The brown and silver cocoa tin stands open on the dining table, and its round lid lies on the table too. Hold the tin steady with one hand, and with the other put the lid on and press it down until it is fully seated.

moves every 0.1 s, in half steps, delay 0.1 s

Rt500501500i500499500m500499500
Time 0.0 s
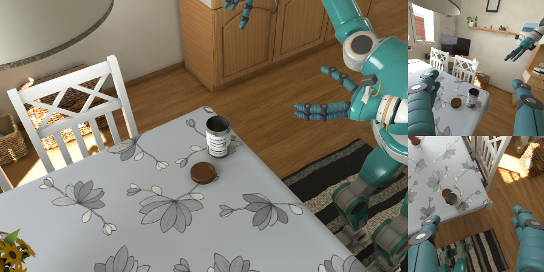C545 R518641520459590484478508597126t500425646i512574647m488574647e591627572 L558641425417508556554486583126t500575645i512426647m488426647e622698354

R496514493t500503501i500498501m500498501 L497510503
R488536484t500513504i500490503m500490503 L490528509498502500500
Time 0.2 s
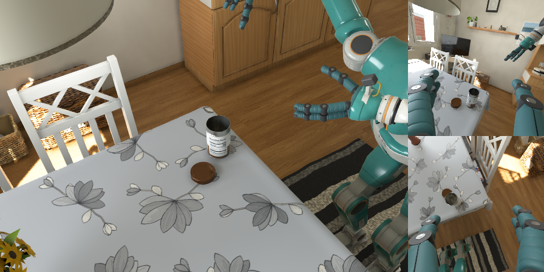C545 R518641520459590484478508597126t500426646i512573647m488573647e591627572 L558641425417508556554486583126t500575645i512426647m488426647e622698354

R479560474501498498500t500505502i500496501m500496501 L483548514496506501500
R472580462501496498500t500512503i500490502m500490502 L476562520496506501500
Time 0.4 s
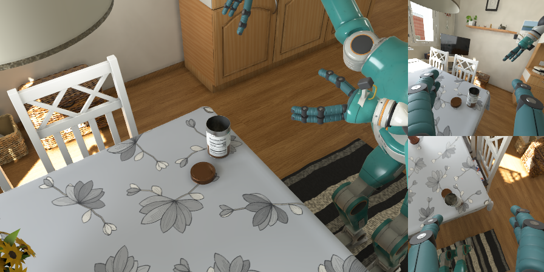C545 R516649517460590484478508597117t500433648i512567649m488567649e589628572 L556647426418509557556488582126t500575645i512426647m488426647e623702354

R466588455501496498500t500499499i500501499m500501499 L473570523496506501500
R465588451501494498500t500507501i500495501m500495501 L473572523496508501500
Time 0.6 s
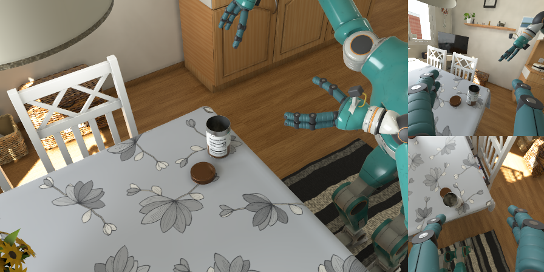C545 R513656513461591484477507597111t500437649i512565649m488565649e588629572 L554653428419509558557489581126t500575645i512426647m488426647e624705355

R464586447503494497500t500491497i500507498m500507498 L473574523496508501500
R463582443503494497500i500506498m500506498 L475574523496506501500
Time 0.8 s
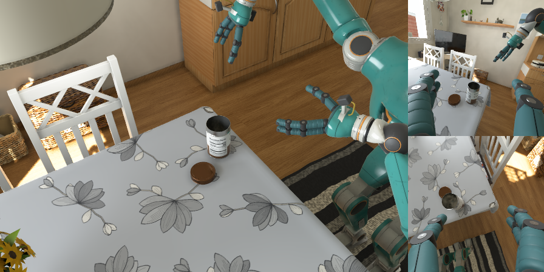C545 R509668506463592484474506596111t500436649i512565649m488565649e579632569 L550663432422510561561491579126t500575645i512426647m488426647e627712358

R461578440503492495500 L473572523496506499500
R460574436503492495500 L473572525496506499500
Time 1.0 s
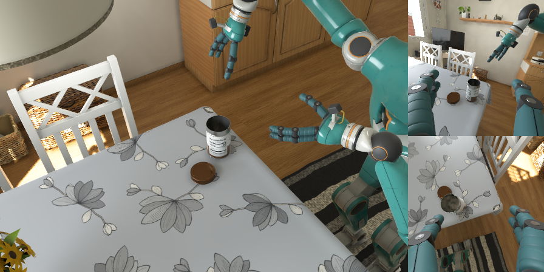C545 R505677500465593484471506596124t500429646i512570647m488570647e569639567 L547671434423511563562492578126t500575645i512426647m488426647e629716359

R457570432505492495500t500499499 L473572525496506501500
R457566426505490495500e409592438 L473572523496508501500
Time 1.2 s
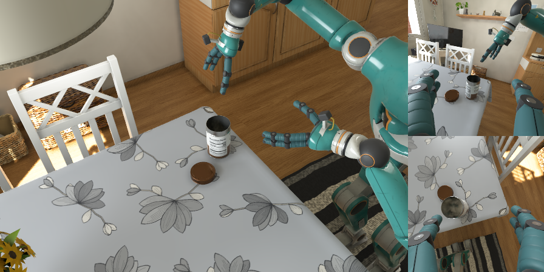C545 R501683494467593485469505595125t500428646i512571647m488571647e564644564 L545677437424512564564493577126t500575645i512426647m488426647e630718360

R460562421505488495500 L473572523496508501500e508522517
R464558418507486494500 L473570525496506501500e505520519
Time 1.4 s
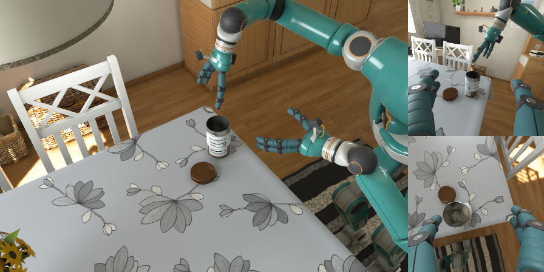C545 R495692483471595485464504593125t500428646i512571647m488571647e549658553 L541687440427513567567495574126t500575645i512426647m488426647e632722363

R465556416506486492500 L473570525496506499500e502514516
R468554411508484490500 L473570525496508499500
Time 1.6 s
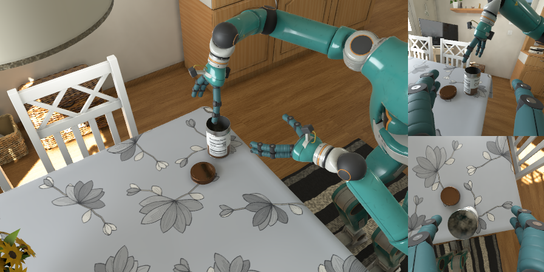C545 R492698474475596486459503591126t500428646i512571647m488571647e543665543 L538695443428514568568496573126t500575645i512426647m488426647e632723365

R478556411508484490500 L472572527494508501500
R486558411508484492500 L472570527494506501500
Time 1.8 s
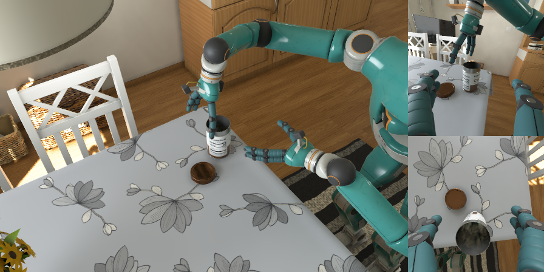C545 R490703467479597488455502589126t500428646i512571647m488571647e540668537 L536701445430515570570497571126t500575645i512426647m488426647e632724365

R495558421508484492500 L474564527496506501500
R501556430506484492500 L475558525496506501500
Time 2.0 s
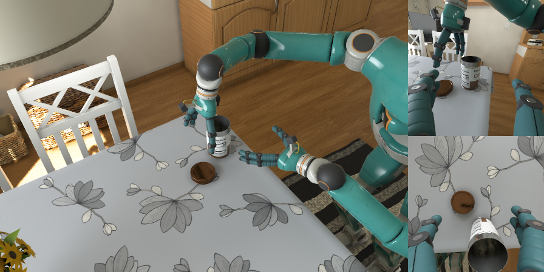C545 R489711455485598490448500586126t500428646i512571647m488571647e536673522 L532710449432516572572499569126t500575645i512426647m488426647e630724368

R506546447505488495500 L480546519
R508534465503492497500 L487532514498502499500
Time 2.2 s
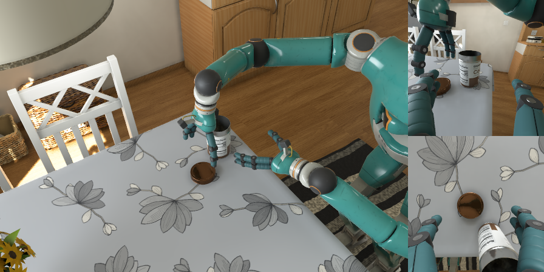C545 R489717449488599492444500583126t500428646i512571647m488571647e535675516 L530716451433517572573500568126t500575645i512426647m488426647e629724369

R505520480501496498500 L492518510
L497506505500502500500
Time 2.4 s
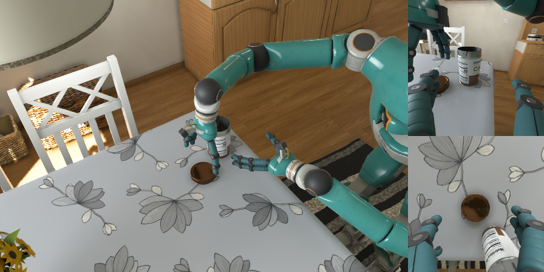C545 R490719446489599492442500582126t500428646i512571647m488571647e535676513 L529718452434517573574500567126t500575645i512426647m488426647e628724370

R500502500
hold
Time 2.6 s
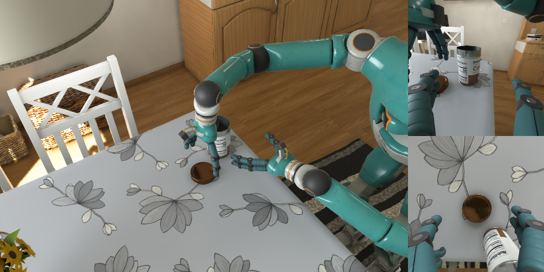C545 R490719446489599493442500582126t500428646i512571647m488571647e535677513 L529718452434517573574500567126t500575645i512426647m488426647e628724370

Rt500501500
R500510500t500510500i500491500m500491500
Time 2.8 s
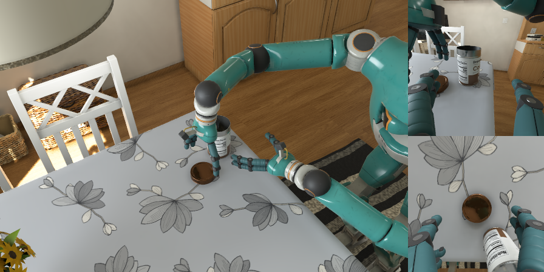C545 R490719446489599492443500582125t500428646i512571647m488571647e535677513 L529718452434517573574500567126t500575645i512426647m488426647e628724370

R499528502t500512500i500489500m500489500
R497542503t500510500i500489500m500489500
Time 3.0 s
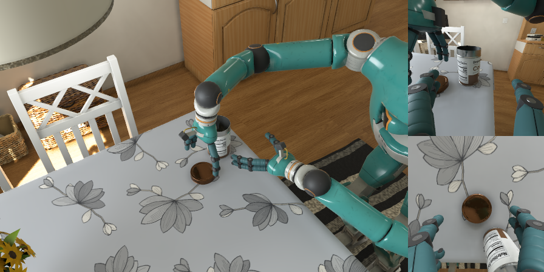C545 R490722447489599492443500582109t500437646i512563647m488563647e535678514 L529718452434517573574500567126t500575645i512426647m488426647e628724370

R497548503t500507499i500490499m500490499
R499548502t500505500i500489500m500489500
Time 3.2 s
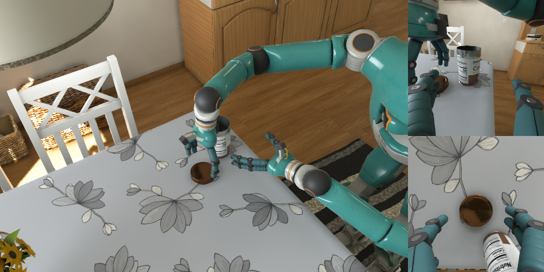C545 R489727447489599492443500582099t500441646i512557647m488557647e535680514 L529718452434517573574500567126t500575645i512426647m488426647e628724370

R500544502t500505500i500489500m500489500
R500532500t500506500i500489500m500489500
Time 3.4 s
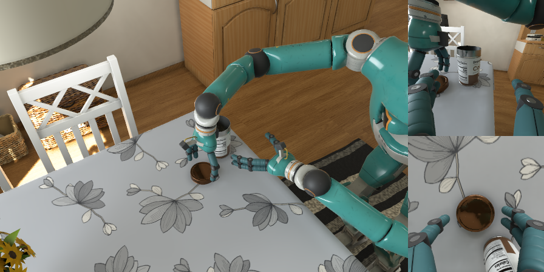C545 R490732447489599492443500582089t500444646i512550647m488550647e536682515 L529718452434517573574500567126t500575645i512426647m488426647e628724370

R500522500t500507500i500496500m500496500
R498512500t500508500i500495500m500495500
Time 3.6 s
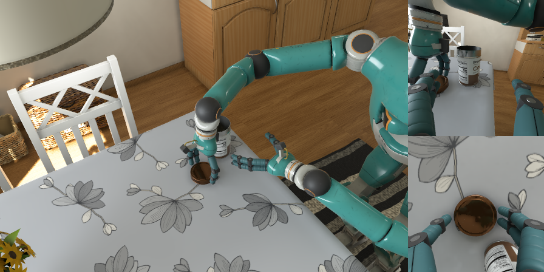C545 R490735447489599492443500582081t500448646i512546647m488546647e536683514 L529718452434517573574500567126t500575645i512426647m488426647e628724370

Rt500498500i500499500m500499500
R500502500t500502501i500493500m500494500
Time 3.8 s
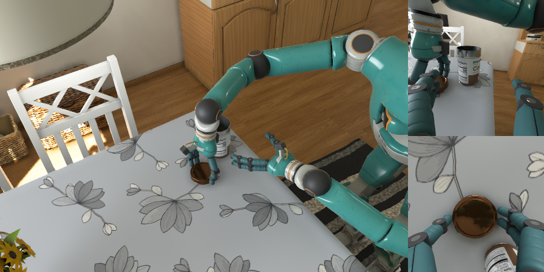C545 R489735447489599492443500582080t500449646i512546647m488546647e536684514 L529718452434517573574500567126t500575645i512426647m488426647e628724370

Rt500508500i500490499m500491499
Rt500514500i500490499m500490499
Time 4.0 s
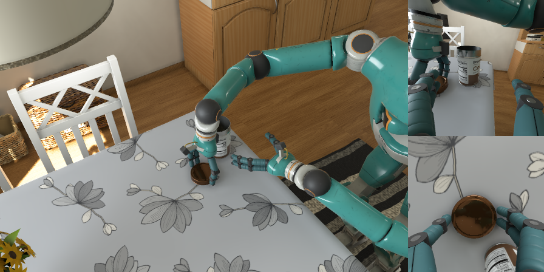C545 R489736447489599492443500582079t500447646i512543647m488543647e536684514 L529718452434517573574500567126t500575645i512426647m488426647e628724370

hold
Rt500518499i500488499m500488499
Ri500487499
Rt500517499
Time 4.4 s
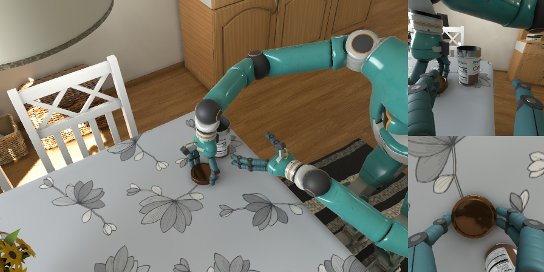C545 R489736447489599492443500582077t500448645i512543646m488543646e536684514 L529718452434517573574500567126t500575645i512426647m488426647e628724370

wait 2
R500478500 Lt500498500i500502500m500502500
R500454500500498500500 Lt500490500i500510500m500510500
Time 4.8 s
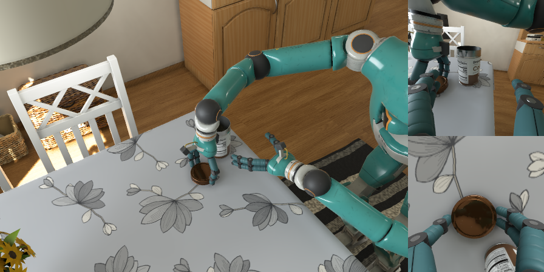C545 R489734447489599492443500582077t500448645i512543646m488543646e536683515 L529718452434517573574500567126t500575646i512427647m488427647e628724370

R500432500500488500500 Lt500488500i500512500m500512500
R500422500500480500500 L496502501t500489500i500511500m500511500
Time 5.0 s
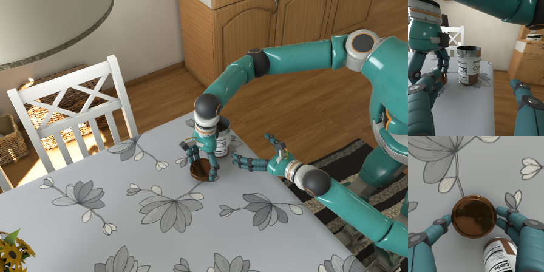C545 R489729447489599492441500581077t500448645i512543646m488543646e535682515 L529718452434517573574500567118t500569646i512433647m488433647e628724370

R500416500500476500500 L477508508t500492500i500511500m500511500
R500416502500474498500 L455516519t500494500i500511500m500511500
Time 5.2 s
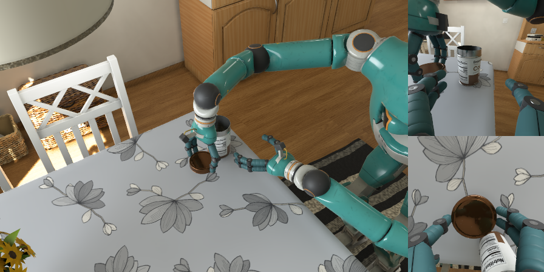C545 R489720447489599491434500576077t500448645i512543646m488543646e535677514 L528719453434517573574500567105t500562646i512440647m488440647e628723370

R501416504500474498500 L441520529t500495500i500511500m500511500
R502420510500474500500 L437522536t500494500i500511500m500511500
